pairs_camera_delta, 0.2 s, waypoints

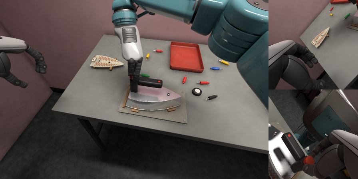R -2 -48 396, -1 63 77, 14 77 -63, 10, tips 16 29 124, 16 64 126, 6 44 63. L -281 -37 347, 0 63 78, -33 73 -60, 42, tips 15 -18 124, 24 -75 125, 6 -75 125. Base. Camera 1205, 0 -63 -77

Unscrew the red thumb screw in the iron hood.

R: position x=+0 y=+0 z=+0 rotation rx=+0.1 ry=+0.3 rz=+0.0 grip=-10 thumb thumb_x=+0 thumb_y=+1 thumb_z=+0 index index_x=+0 index_y=-2 index_z=+0 middle middle_x=+0 middle_y=+0 middle_z=+1 | L: position x=+0 y=+0 z=+0 grip=+1 thumb thumb_x=+0 thumb_y=+0 thumb_z=+0 index index_x=+0 index_y=-1 index_z=+0 middle middle_x=+0 middle_y=+0 middle_z=+0 | base forward=+0 left=+0 turn_left=+0.0
